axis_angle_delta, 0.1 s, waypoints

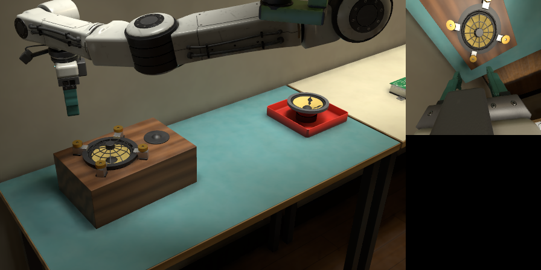R 965 -15 1066, 0 0 -100, -56 83 0, 60. Base. Camera 329 967 1650, 25 -82 -51, -96 -29 0

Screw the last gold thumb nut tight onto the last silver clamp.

done
